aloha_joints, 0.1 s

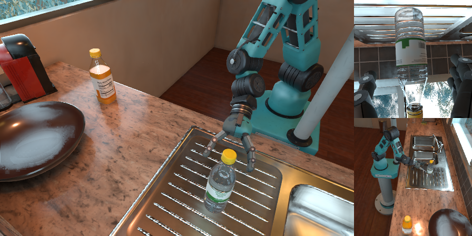R joints -57 29 136 -43 -31 -138, 129 504 126, -12 87 -47, -99 -14 0, 105, tips 0 -61 122, 19 58 123, 0 59 123, -19 58 123. Camera 90 864 575, 36 -65 -67, -87 -50 2
[-0.993, 0.509, 2.369, -0.747, -0.545, -2.404, 0.99, 0.000, -0.061, 0.122, 0.019, 0.058, 0.123, 0.000, 0.059, 0.123, -0.019, 0.058, 0.123]

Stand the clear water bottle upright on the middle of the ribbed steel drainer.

[-0.952, 0.365, 2.407, -0.682, -0.389, -2.332, 1.00, 0.000, -0.064, 0.122, 0.019, 0.063, 0.123, 0.000, 0.062, 0.124, -0.019, 0.063, 0.123]
